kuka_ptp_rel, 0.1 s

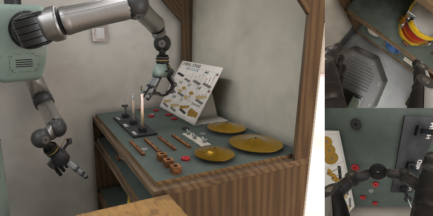R joints 107 24 -118 80 -73 19 -33, 614 -186 967, 0 0 -100, -100 5 0, 26, tips 0 -24 129, 23 89 140, 0 19 130, -23 92 138. L joints 17 -4 -96 82 -68 -106 -84, 207 -81 650, 53 15 -83, 37 -93 6, 126, tips 0 76 145, 23 -74 147, 0 -74 147, -23 -74 147. Torso joints 744. Base. Camera -153 -1368 1254, 53 82 -24, 84 -54 -1

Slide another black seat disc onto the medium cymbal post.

R: PTP_REL {A1 2.65, A2 0.22, A3 -0.09, A4 3.29, A5 0.06, A6 1.19, A7 6.06}
R: GRIP(11.2)
